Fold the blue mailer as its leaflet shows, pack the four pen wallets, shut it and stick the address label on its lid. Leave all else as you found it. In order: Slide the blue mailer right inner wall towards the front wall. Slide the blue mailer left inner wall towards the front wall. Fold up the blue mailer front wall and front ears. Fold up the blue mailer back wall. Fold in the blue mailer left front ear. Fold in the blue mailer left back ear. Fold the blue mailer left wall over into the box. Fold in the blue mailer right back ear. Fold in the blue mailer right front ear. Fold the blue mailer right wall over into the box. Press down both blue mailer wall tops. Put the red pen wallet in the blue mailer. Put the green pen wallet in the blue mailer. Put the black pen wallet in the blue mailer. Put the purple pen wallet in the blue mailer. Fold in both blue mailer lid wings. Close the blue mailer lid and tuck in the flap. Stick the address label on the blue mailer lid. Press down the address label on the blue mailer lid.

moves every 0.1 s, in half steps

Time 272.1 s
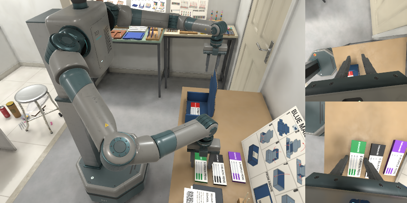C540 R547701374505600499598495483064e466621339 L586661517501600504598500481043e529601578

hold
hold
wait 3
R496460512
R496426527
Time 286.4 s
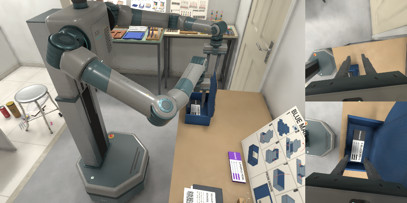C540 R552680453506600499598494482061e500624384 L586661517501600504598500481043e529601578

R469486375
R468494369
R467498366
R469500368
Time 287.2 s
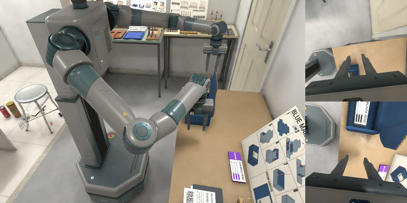C540 R546680409505600499598495482061e482620351 L586661517501600504598500481043e529601578

R564518403
R584522410
R596522414
R599524416498500499503
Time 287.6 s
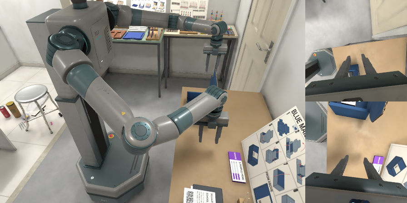C540 R560684393504600500598496481061e483617350 L586661517501600504598500481043e529601578

R601524417
R600524419
R595522425
R588520432
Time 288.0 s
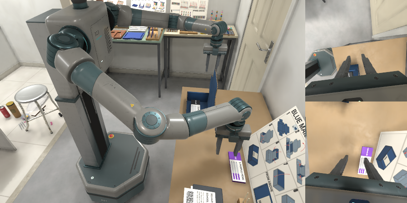C540 R575688381504600500598496481064e492613359 L586661517501600504598500481043e529601578

R568514445
R540506467
hold
hold
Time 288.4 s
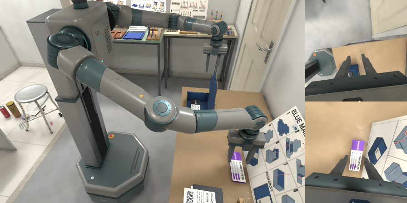C540 R587691372504600500598496482064e499610368 L586661517501600504598500481043e529601578

hold
hold
hold
R497498500
R497500500
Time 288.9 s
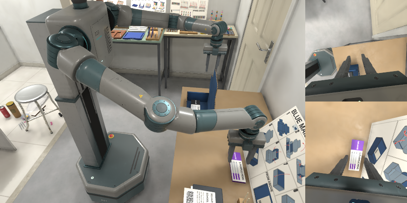C540 R587691372505600499598495482064e499610367 L586661517501600504598500481043e529601578

R497520500
R498542499500498500500
R497554500
R497550500
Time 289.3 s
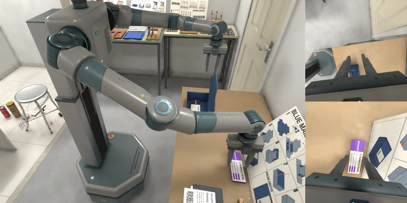C540 R587698372504600499598495482064e500612371 L586661517501600504598500481043e529601578

R496534499
hold
hold
hold
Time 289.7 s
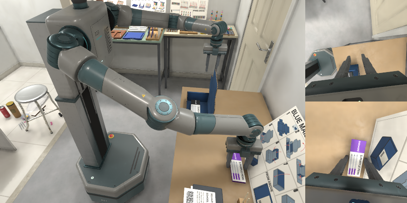C540 R587701372505600499598495482064e500614373 L586661517501600504598500481043e529601578

R496498502501500498480
hold
hold
hold
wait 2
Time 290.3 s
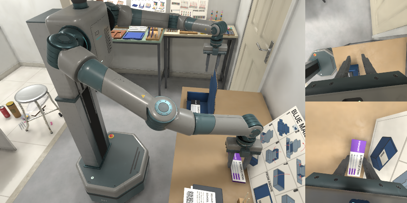C540 R587701372505600499598495483052e500614373 L586661517501600504598500481043e529601578

R487462508
R477428518
R455414532e462494433
R434428548
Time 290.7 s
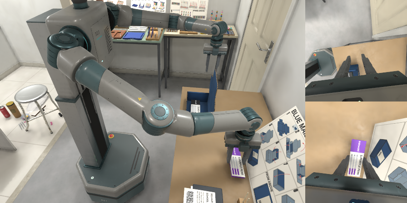C540 R585695374506600499598494482052e496613364 L586661517501600504598500481043e529601578

R412450565
R401464577
R394474584500502503500
R393478586
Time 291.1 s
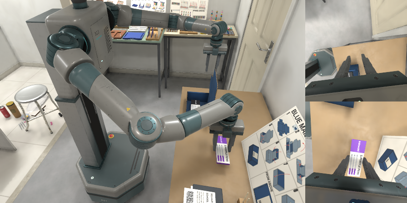C540 R569686386506600499598493482052e486616353 L586661517501600504598500481043e529601578

R394478587
R400478589
R416480595
R433484602
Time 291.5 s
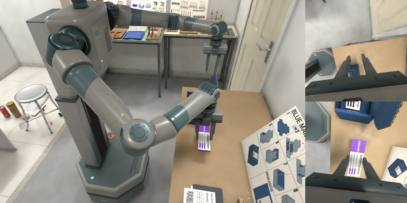C540 R552682401506600499598494482052e481619349 L586661517501600504598500481043e529601578

R454488610
R474490616
R495492621
R512494629
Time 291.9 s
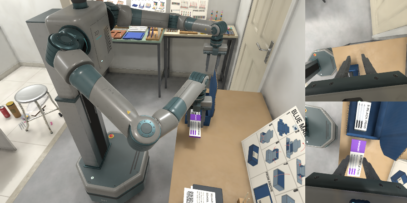C540 R546681421505600499598495482052e486622358 L586661517501600504598500481043e529601578

R522496631
R525498633e562514610
R527498632e556512614
R527498632
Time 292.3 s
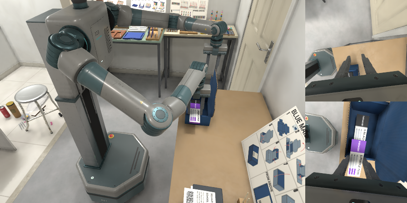C540 R550681444504600499598496482052e497624376 L586661517501600504598500481043e529601578

R527496632
R524496625
R516498588
hold
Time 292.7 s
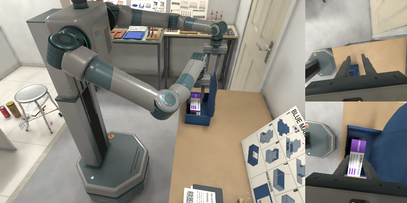C540 R554681465504600498598496482052e504623396 L586661517501600504598500481043e529601578

R502496511
hold
hold
R502534497
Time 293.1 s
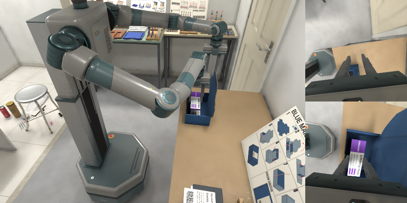C540 R555680467505600499598495482052e505623397 L586661517501600504598500481043e529601578

R506564495
R505572493
R502550497
R500524497
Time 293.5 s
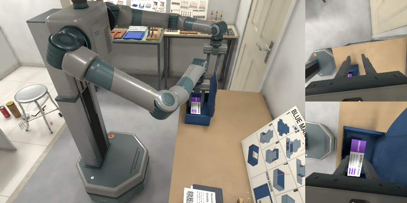C540 R556691466505600499598495482052e503627398 L586661517501600504598500481043e529601578

R498508499501500498514
R496500499500500500509
hold
hold
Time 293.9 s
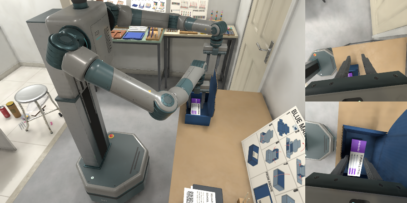C540 R556692466505600499598495482061e503627398 L586661517501600504598500481043e529601578

R498498499
hold
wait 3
R491460481e500492483
R486426461
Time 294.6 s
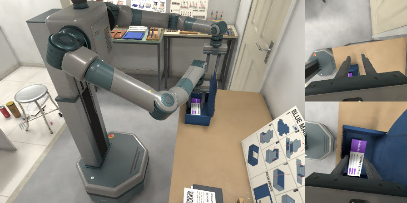C540 R556692466505600499598495482061e503627397 L586661517501600504598500481043e529601578

R480408434
R479420416502500501497
R477440398504500505500
R478456386504500505495
